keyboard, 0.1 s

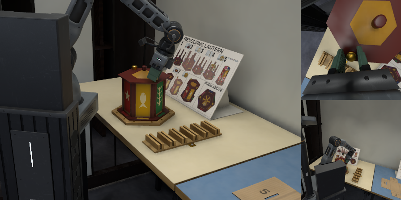R 24 450 1387, -36 93 11, 31 0 95, 31. Base. Camera 1449, 1 37 93, 100 -2 0

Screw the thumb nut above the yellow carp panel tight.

> d2 f1 k1 q4 l7 z8
